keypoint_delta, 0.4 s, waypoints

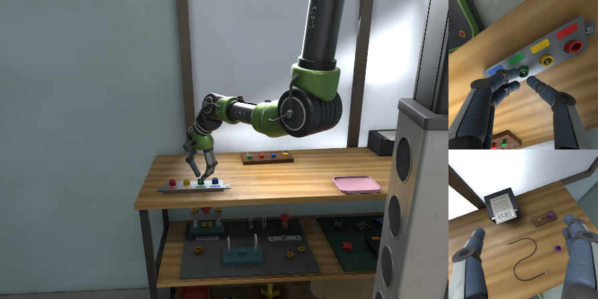R 676 292 1115, 19 71 68, 96 0 -27, 126, tips 0 -75 146, 12 74 147, -12 74 147. L -87 447 1019, -1 100 0, -85 -1 53, 11, tips 0 14 146, 12 -15 147, -12 -12 147. Base. Camera 494, -1 34 94, 100 3 0

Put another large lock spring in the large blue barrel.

R500500500 L502492500494499504502500499t500501500i500501499m500498500 B500500500
